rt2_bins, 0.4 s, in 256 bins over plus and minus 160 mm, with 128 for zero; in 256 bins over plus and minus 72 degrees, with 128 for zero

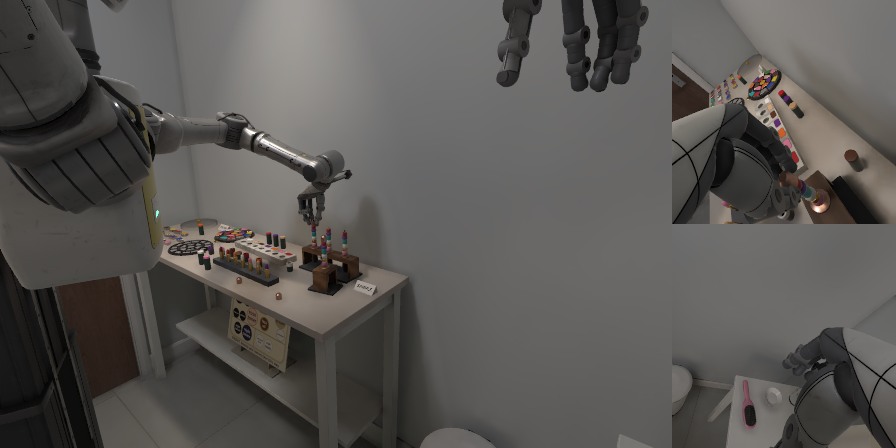R 500 -454 1337, 0 0 -100, 100 0 0, 104, tips 9 -10 133, 25 112 135, 7 113 135, -11 113 131. L 589 424 971, 0 -1 -100, 32 -95 1, 13, tips 16 -37 134, 25 -66 135, 7 -66 135, -11 -44 71. Base. Camera 169 -697 1298, 39 88 -27, 91 -42 -2

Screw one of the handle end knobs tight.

0 128 128 128 128 128 128 0 128 128 128 128 128 128 128 128 128 128 128 128 127 128 128 128 128 80 255 129 115 122 126 136 125 128 135 125 128 128 125 128 128 128
